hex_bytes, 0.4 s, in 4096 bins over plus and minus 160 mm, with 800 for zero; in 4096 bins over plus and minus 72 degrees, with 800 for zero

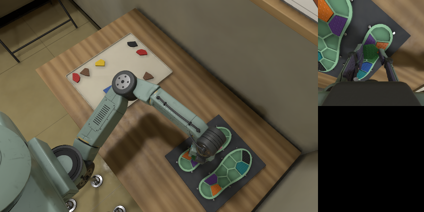R 158 893 167, -2 100 0, -94 -1 34, 41. Base. Camera 962, 0 91 40, 100 0 0

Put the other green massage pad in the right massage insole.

98F3628198017F8AD0BD5800800800
